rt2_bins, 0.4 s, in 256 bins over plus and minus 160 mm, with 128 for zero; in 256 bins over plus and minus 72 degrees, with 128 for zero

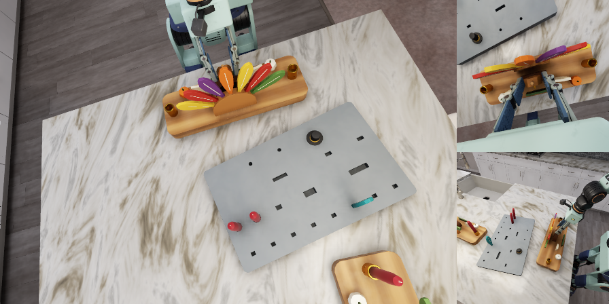R 392 36 161, 26 2 -97, 8 -100 1, 46. Camera 811 76 700, -33 -11 -94, 16 97 -17

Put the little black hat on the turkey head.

0 128 128 135 128 128 128 165
